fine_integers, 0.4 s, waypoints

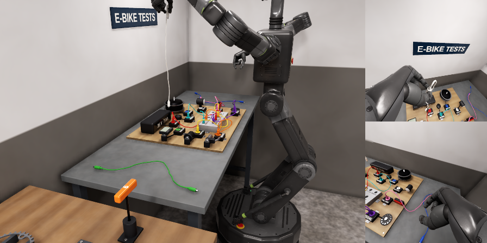R 239 -407 1082, -2 46 -89, 100 5 0, 11, tips 15 29 125, 15 65 126, 6 44 74, -10 41 66, -21 39 60. L 441 316 1445, -1 -70 -71, -100 1 0, 2, tips 15 -35 124, 16 -58 126, 7 -45 63, -10 -43 56, -22 -42 51. Base. Camera -102 1543 1421, 34 -87 -35, -93 -36 -2
23882,-40719,108197,-19019,-19960,-4606,1090,1487,2863,12492,1488,6524,12582,646,4380,7385,-976,4066,6614,-2117,3917,5955,44139,31566,144547,17578,-17655,7210,159,1512,-3479,12407,1581,-5770,12551,676,-4505,6258,-1046,-4279,5569,-2205,-4182,5064,0,0,0

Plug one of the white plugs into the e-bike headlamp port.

23672,-40256,108418,-19048,-20004,-4586,1104,1485,2870,12492,1506,6582,12558,631,4404,7332,-977,4065,6624,-2056,3843,5901,43869,32209,144499,17547,-17629,7272,0,1689,-4288,12192,1703,-4873,12254,668,-4482,6318,-1069,-4307,5559,-2161,-4182,5051,1259,-1983,7
